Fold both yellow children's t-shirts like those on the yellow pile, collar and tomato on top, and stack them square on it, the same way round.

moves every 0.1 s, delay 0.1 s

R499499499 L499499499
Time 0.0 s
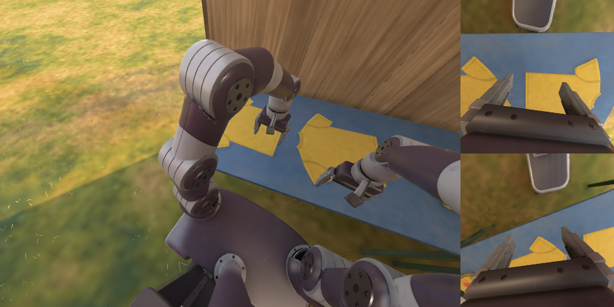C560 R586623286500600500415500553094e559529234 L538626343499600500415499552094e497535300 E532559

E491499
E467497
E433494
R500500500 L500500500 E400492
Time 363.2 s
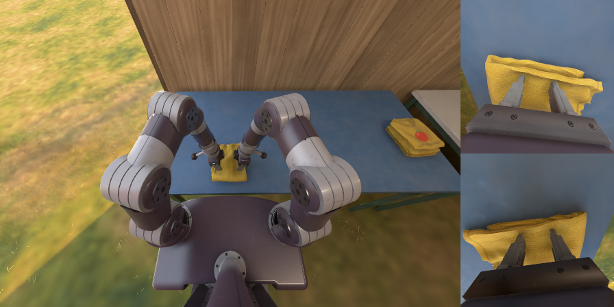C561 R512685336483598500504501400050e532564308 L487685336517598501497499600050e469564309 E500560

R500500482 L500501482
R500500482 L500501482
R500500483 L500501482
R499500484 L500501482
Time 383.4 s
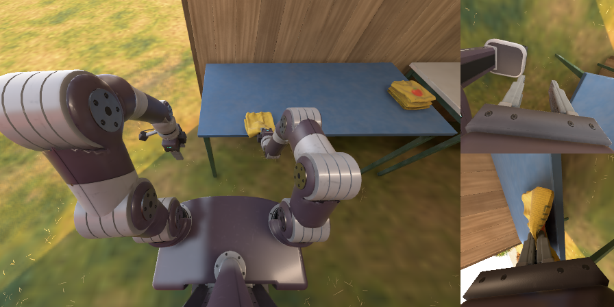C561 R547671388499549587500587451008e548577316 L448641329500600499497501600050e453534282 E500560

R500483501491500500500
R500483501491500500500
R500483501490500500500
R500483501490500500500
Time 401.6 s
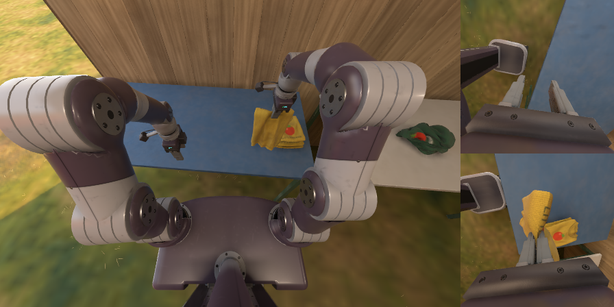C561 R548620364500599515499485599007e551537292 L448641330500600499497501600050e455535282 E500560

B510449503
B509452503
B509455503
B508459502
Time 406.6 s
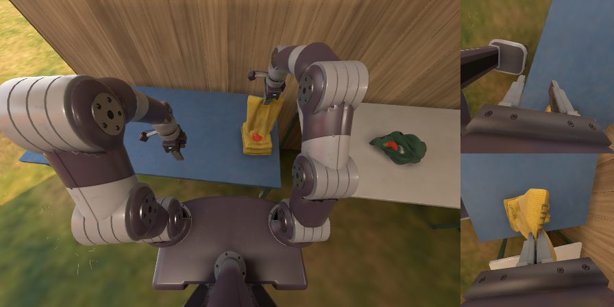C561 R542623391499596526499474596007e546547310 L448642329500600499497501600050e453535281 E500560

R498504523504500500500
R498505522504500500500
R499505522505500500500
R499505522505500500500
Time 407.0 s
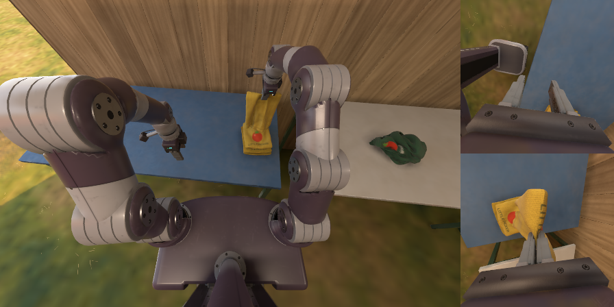C561 R542626401499595531499469595007e546552316 L448642329500600499497501600050e453535281 E500560

R499506522504500500500
R499507521504500500500
R500507520504500501500
R500507519504500501500
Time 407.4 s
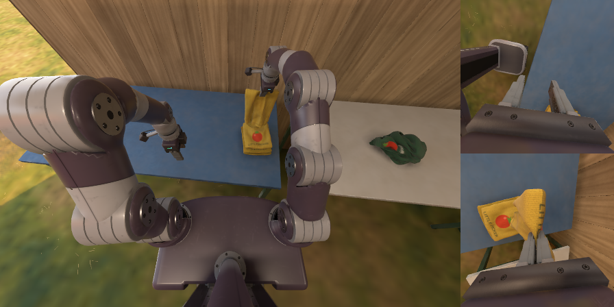C561 R541629411498593536499464593007e546559322 L448642329500600499497501600050e453535281 E500560

R500507518504500500500
R501507517504500500500
R501506515503500500500
R501505513503500500500
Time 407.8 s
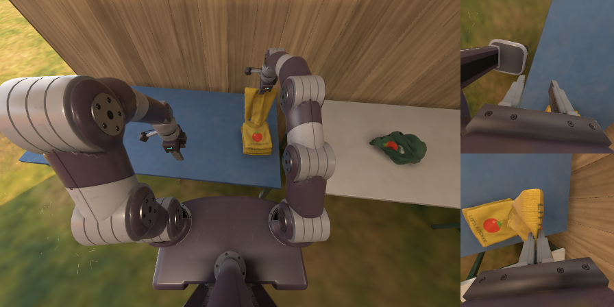C561 R541632418498592540498460592007e546566328 L448642329500600499497501600050e453535281 E500560

R501505512
R501504510502500500500
R501502505
hold
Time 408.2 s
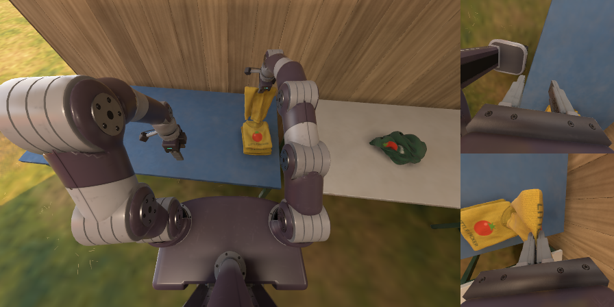C561 R542635423498591542498458591007e546571330 L448642329500600499497501600050e453535281 E500560

R500499499
R500498499501500500500
hold
hold
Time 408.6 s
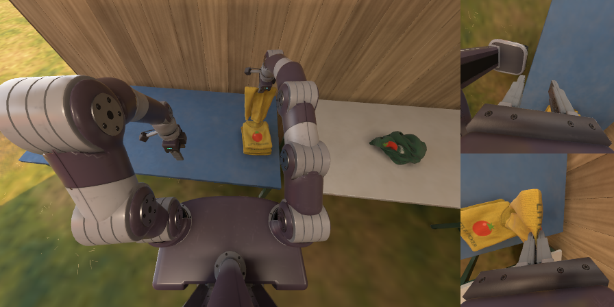C561 R542635423498591542498458591007e546571330 L448641329500600499497501600050e453535281 E500560

hold
hold
hold
hold
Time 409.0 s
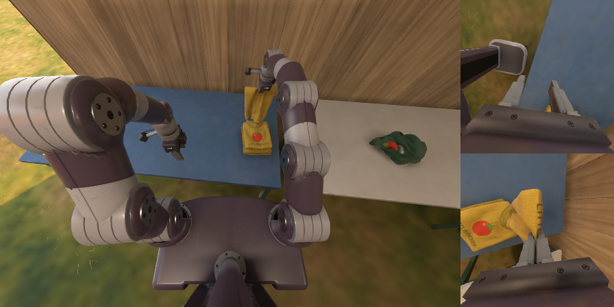C561 R542635423498591542498458591007e546571330 L448642329500600499497501600050e453535281 E500560

hold
hold
hold
hold
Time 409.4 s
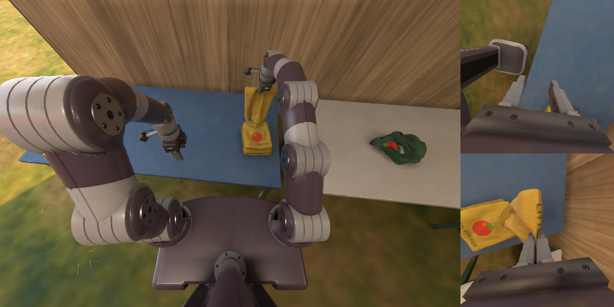C561 R542635423498591542498458591007e546571330 L448642329500600499497501600050e453535281 E500560

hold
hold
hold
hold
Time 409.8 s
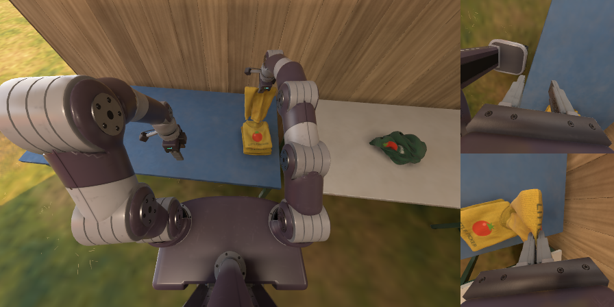C561 R542635423498591542498458591007e546571330 L448642329500600499497501600050e453535281 E500560

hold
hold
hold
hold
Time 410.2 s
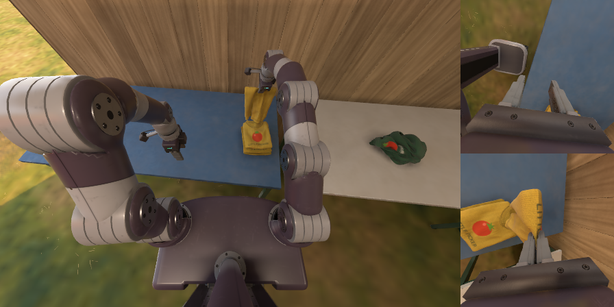C561 R542635423498591542498458591007e546571330 L448642329500600499497501600050e453535281 E500560

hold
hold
R500499503502500500500
R500499508503500500500
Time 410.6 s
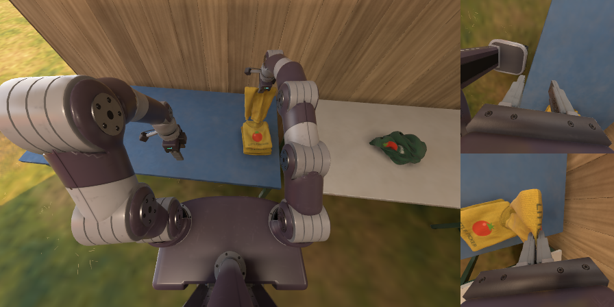C561 R542635424498590543498457590007e546571331 L448641329500600499497501600050e453535281 E500560

R500499510503500501500
R500499510503500501500
R500500510504501500500
R500500510504501500500
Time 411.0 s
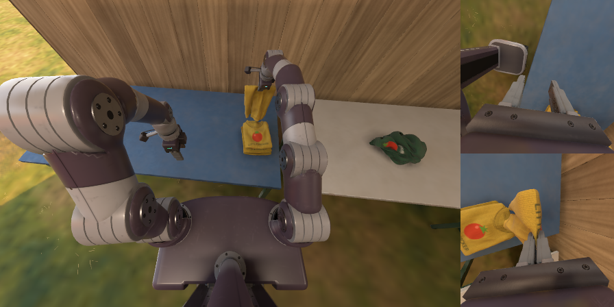C561 R542635428498588547499453588007e546575333 L448642329500600499497501600050e453535281 E500560

R500500510504500500500
R500501509504500500500
R500502508505500500500
R500503506505500500500
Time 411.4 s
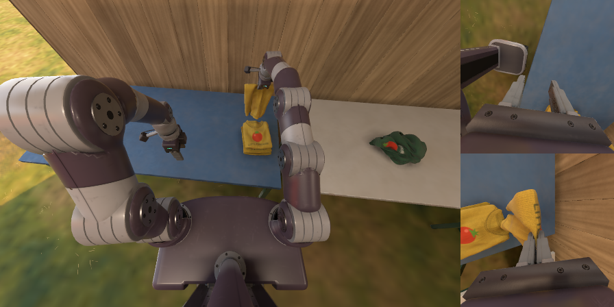C561 R542636433498586551499449586007e546578334 L448642329500600499497501600050e453535281 E500560

R500507504
R500510503
R500511502
R500511500
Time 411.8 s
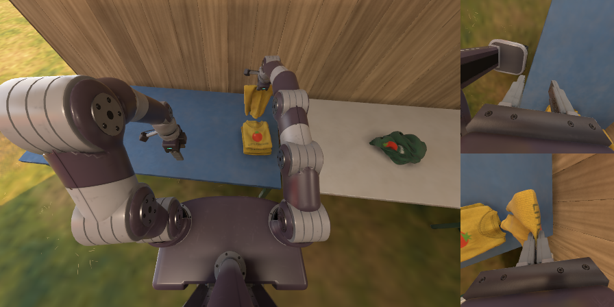C561 R541640435498585553499447585007e546582336 L448642329500600499497501600050e453535281 E500560

R500507496
R500502491
R500499485501500501500
R501499481
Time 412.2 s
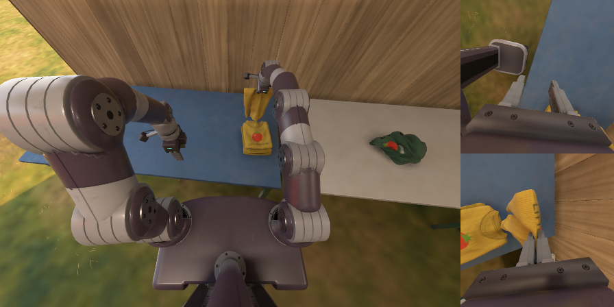C561 R541643432498584554499446584007e546577333 L448642329500600499497501600050e453535281 E500560

R501500480
R501501482
R500502483
R500503484
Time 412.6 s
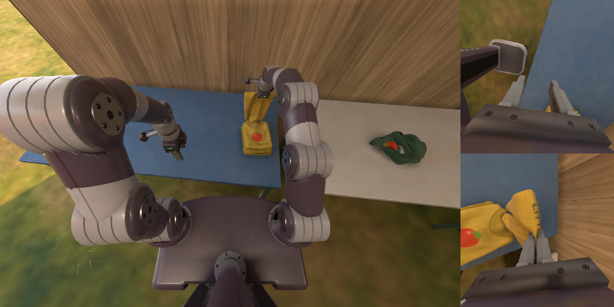C561 R542644424497584554499446584007e546569329 L448642329500600499497501600050e453535281 E500560

R500503484501500500500
R501503484
R501503484
R500504484
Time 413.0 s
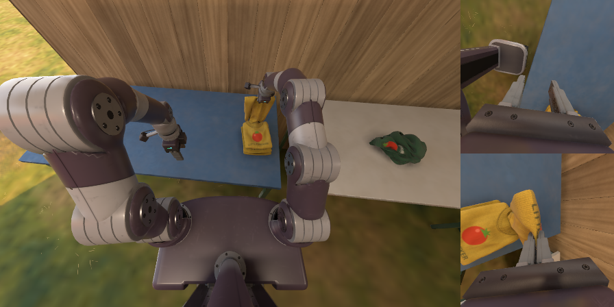C561 R542646418497584555499445584007e546565325 L448641329500600499497501600050e453535281 E500560

R500504485501500500500
R500505485
R501505485
R501505486501500500500
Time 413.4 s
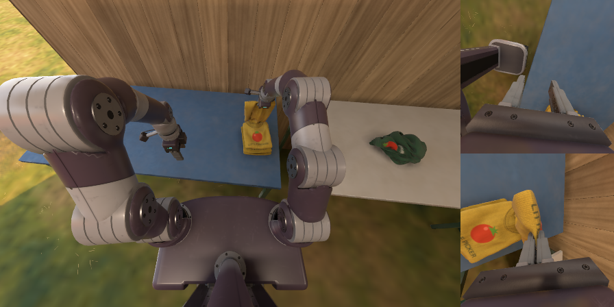C561 R542648412497583555499445583007e546562322 L448642329500600499497501600050e453535281 E500560

R500505486502500500500
R500505486503500500500
R500506487503500500500
R500506488503500500500
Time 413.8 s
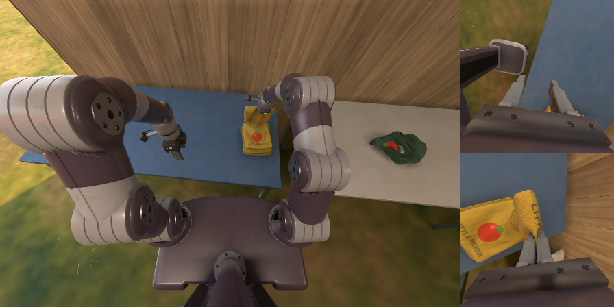C561 R542651406497581558499442581007e546560319 L448641329500600499497501600050e453535281 E500560

R500506488503500500500
R501506488503500500500
R501506488504500500500
R500506489504500500500
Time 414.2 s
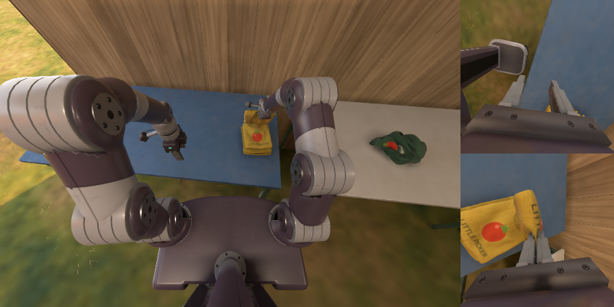C561 R542654402497578562499438578007e546559317 L448642329500600499497501600050e453535281 E500560

R500505490504501501500
R500506490503500501500
R501506491503500500500
R501505491504500500500
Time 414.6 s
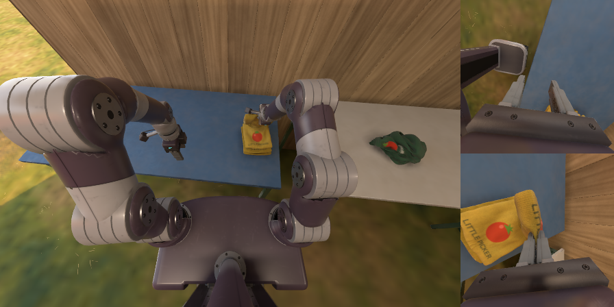C561 R542657398497575566500434575007e546560316 L448642329500600499497501600050e453535281 E500560

R500504491504500500500
R500505492504500500500
R500505493503500500500
R500504493503500500500
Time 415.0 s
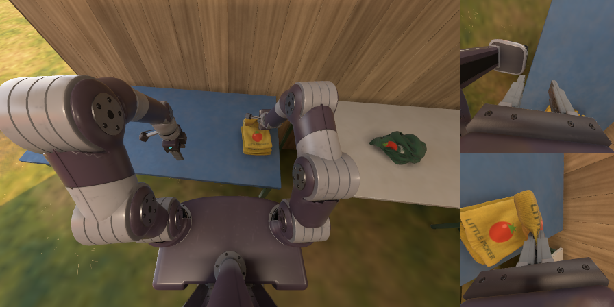C561 R542659395497572570500430572007e546561316 L448641329500600499497501600050e453535281 E500560

R500503494503500500500
R500503495
R500501496502500500500
hold
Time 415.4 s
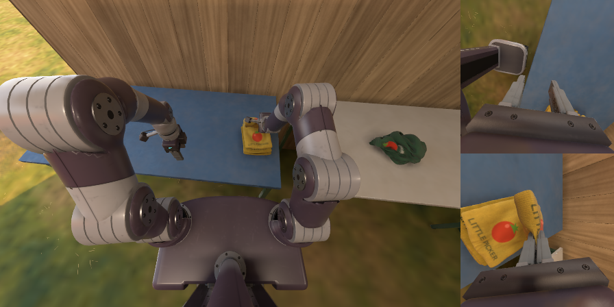C561 R542661393497569572500428569007e546562316 L448642329500600499497501600050e453535281 E500560

R500499499
hold
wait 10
R501501497501500500500
R501503495502500501500
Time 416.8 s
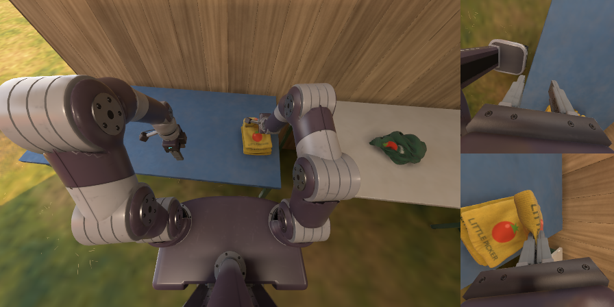C561 R542661393497569572500428569007e546562316 L448642329500600499497501600050e453535281 E500560

R500504494503500501500
R500504494503500500500
R501505493503500500500
R501506492504500500500
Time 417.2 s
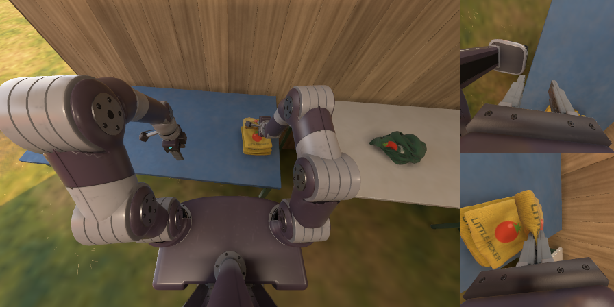C561 R542664390496566575500425566007e546564316 L448642329500600499497501600050e453535281 E500560

R501507492505500500500
R500507492505500500500
R500507492504500500500
R500507492505500500500
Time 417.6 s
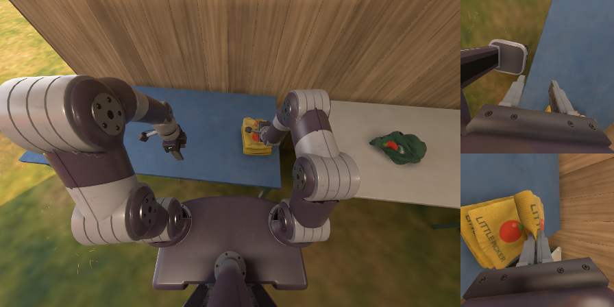C561 R542667387496561579500421561007e546567317 L448641329500600499497501600050e453535281 E500560

R501508492505500500500
R501509492505500501500
R500509492505500501500
R500509492505500500500
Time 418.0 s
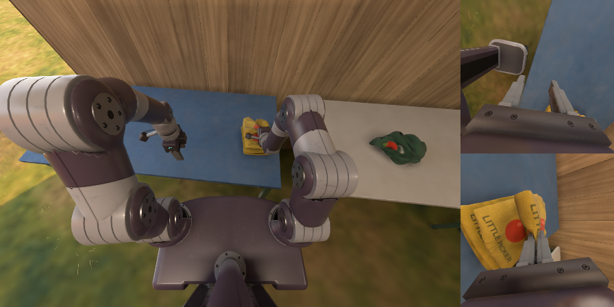C561 R543671384495555583501417556007e546573319 L448641329500600499497501600050e453535281 E500560

R500510492505500500500
R500510492505500500500
R500510493505500500500
R500510493505500500500
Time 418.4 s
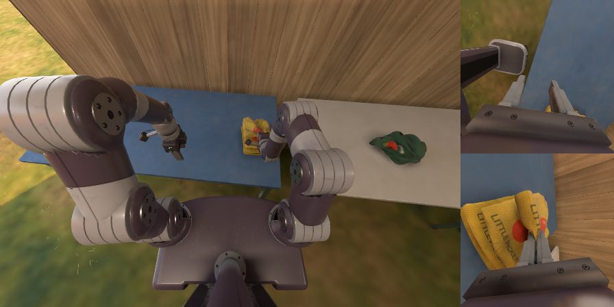C561 R543676381495550587501413550007e546579321 L448641329500600499497501600050e453535281 E500560

R500510493505500500500
R500510494504500501500
R500510494504500501500
R501509494504500500500
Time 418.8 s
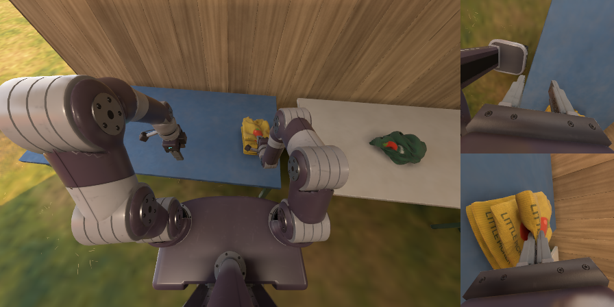C561 R542681379495544590502410544007e546587322 L448641329500600499497501600050e453535281 E500560

R501508495504500500500
R500509495503500500500
R500508496503500500500
R500507496
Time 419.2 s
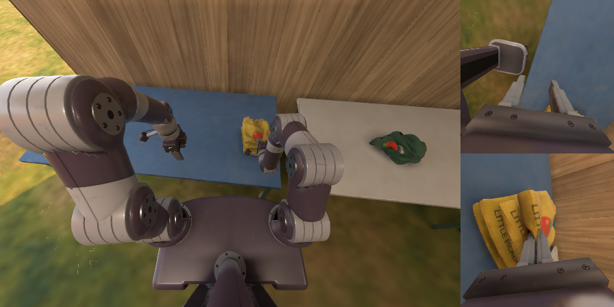C561 R543686377495540592501408540007e546593323 L448641329500600499497501600050e453535281 E500560

R500506496502500500500
R500505497502500500500
hold
R500500499
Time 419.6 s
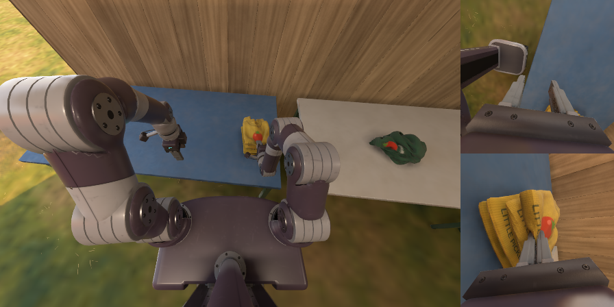C561 R543688376495538592501408538007e545597324 L448642329500600499497501600050e453535281 E500560

hold
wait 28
R501498499501500500505
R501496499501501500510
R500495499
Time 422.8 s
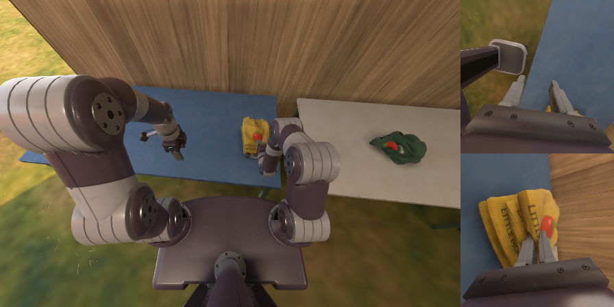C561 R543687376495538593502407538017e545597323 L448642329500600499497501600050e453535281 E500560

R500496498501500500504
R500496498
R500497498
R500498498
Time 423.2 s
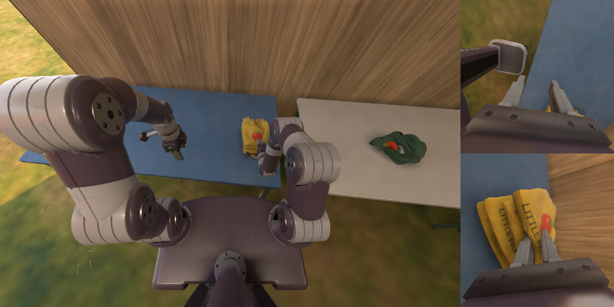C561 R543686376495537593502407537021e545596323 L448641329500600499497501600050e453535281 E500560

R500498497
R500498495
R500499492
R500499490
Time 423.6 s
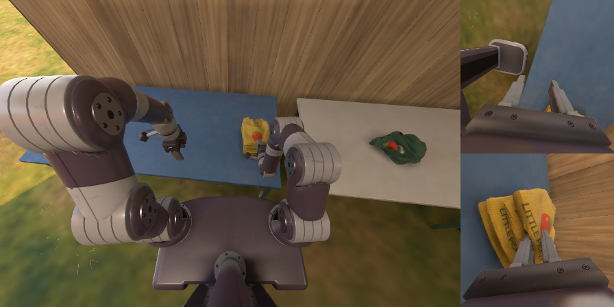C561 R543685374495537593502407537021e545596323 L448642329500600499497501600050e453535281 E500560

R500499490
R500499489
R500499488
R500499487
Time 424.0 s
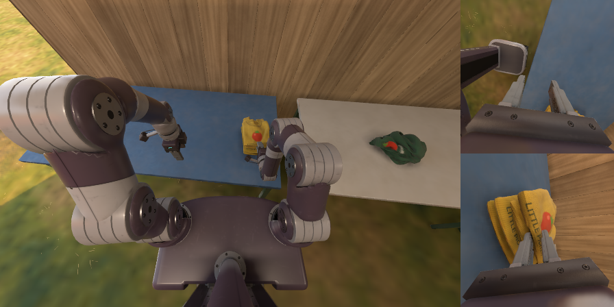C561 R543685370495537593502407537021e545596322 L448642329500600499497501600050e453535281 E500560

R501500487
R501499487
R500498486
R500497487
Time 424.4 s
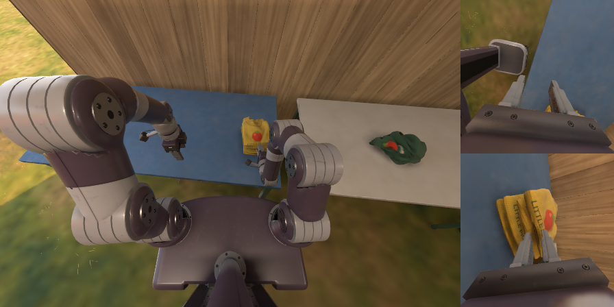C561 R543685364495537593502407537021e545596321 L448642330500600499497501600050e453535281 E500560

R500496487500500501503
R501492487498500501500
R501487489496499500507
R500483491494499499500
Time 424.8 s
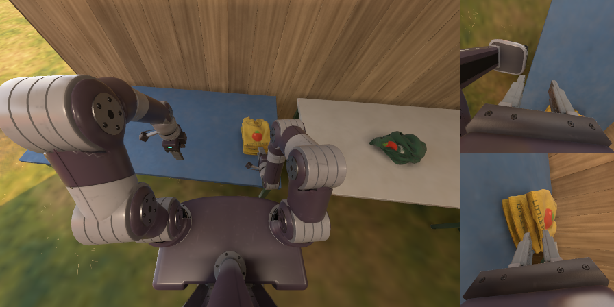C561 R543682359495540591502408540028e545592319 L448642330500600499497501600050e453535281 E500560

R500480493492500499504
R500479495491500500500
R500479497491500500503
R500481498492500500500
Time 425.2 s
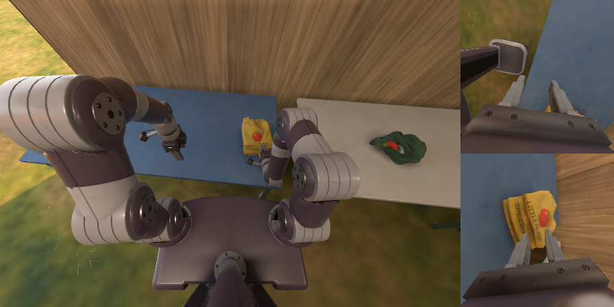C561 R543673357495551586501414552035e546576315 L448642330500600499497501600050e453535282 E500560

R500485498493500500500
R500491499
hold
hold
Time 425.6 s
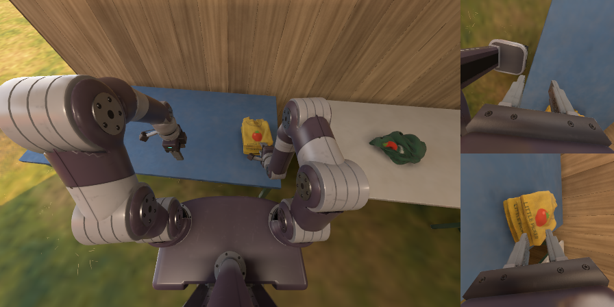C561 R543669357495557582501418557035e546568312 L448641330500600499497501600050e453535282 E500560

hold
R500498502498500499500
R501497505495500499503
R501496507494500499500
R501495507494501499500
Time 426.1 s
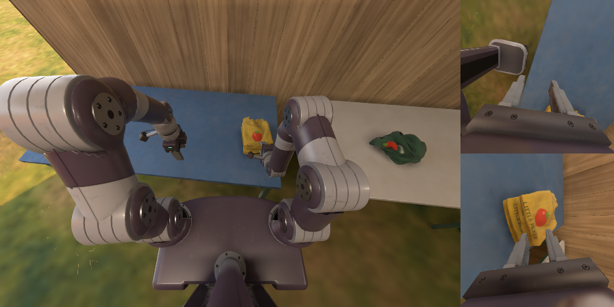C561 R543669358495561579500421561038e546564311 L448642330500600499497501600050e453535281 E500560

R501495508494501500500
R501495509493500500504
R502495509492500499500
R502495509492500499503
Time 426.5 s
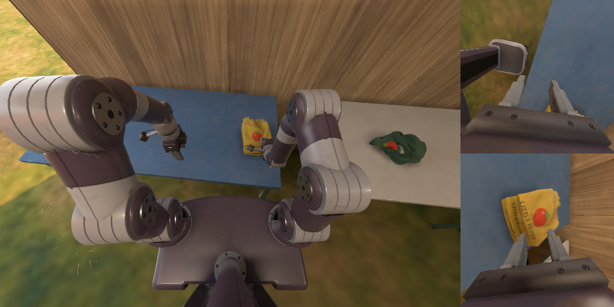C561 R544667363497569572500428569042e546559309 L448642330500600499497501600050e453535281 E500560

R502495510492500499500
R502495511491500499500
R503496511491500499500
R504497511491500499505
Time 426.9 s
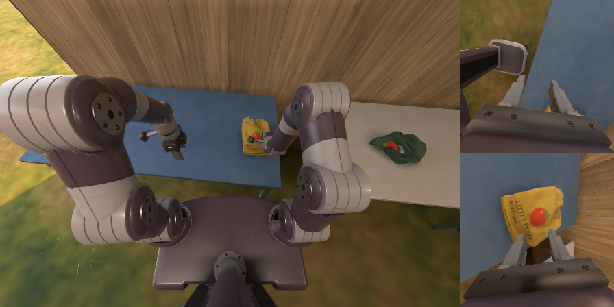C561 R545665367498577564499436577045e547555309 L448642330500600499497501600050e453535281 E500560

R504498512491500499500
R504499512490500499500
R504499512490501499500
R505500512490501500504
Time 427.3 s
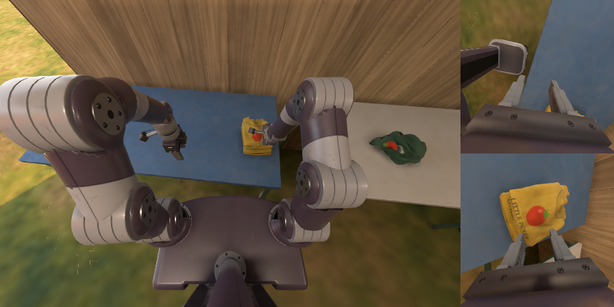C561 R546665373499586552498448586050e548554311 L448642330500600499497501600050e453535281 E500560

R505501512490500500500
R506501512490500499500
R506501512491500499500
R507501512491500500503
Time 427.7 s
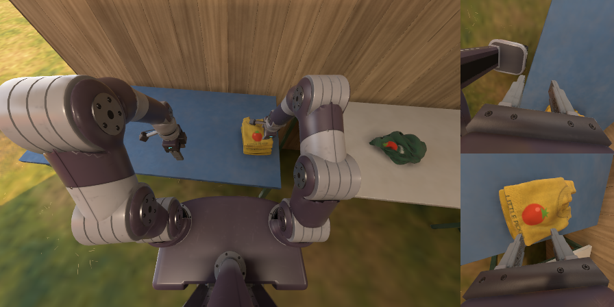C561 R549666379500593536498464593054e549557316 L448642329500600499497501600050e453535281 E500560

R506501512491500500500
R505501512491500500500
R505501512491500500500
R505501512491500500503
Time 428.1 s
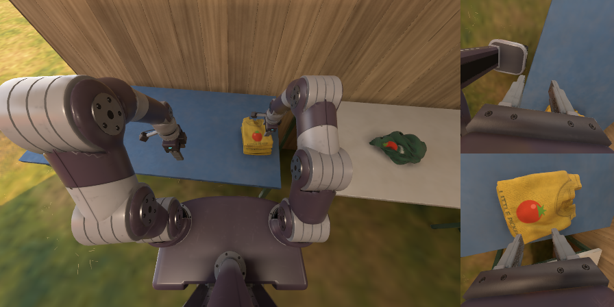C561 R551667384500597524498476597057e550562322 L448641329500600499497501600050e453535281 E500560

R505502511492500499500
R504503511493500499500
R503507510493500500500
R503510509493500501500
